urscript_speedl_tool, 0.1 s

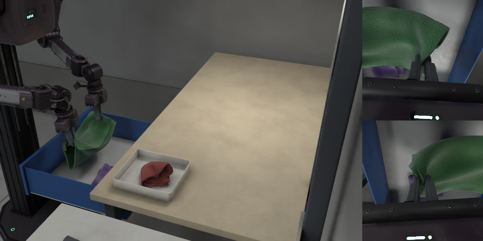R -439 918 1412, 8 100 3, 21 -4 98, 9. L -364 919 1607, 4 100 -8, 36 6 93, 7. Base. Camera 1737, 0 50 86, 100 0 0

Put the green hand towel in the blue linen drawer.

speedl(in_tool([0.043, -0.003, 0.225, 0.04, 0.53, -0.01]), a=5) # right
rq_move(241) # right
speedl(in_tool([0.028, 0.013, 0.224, -0.14, 0.50, 0.01]), a=5) # left
rq_move(247) # left
set_base([0.000, 0.000, 0.00])
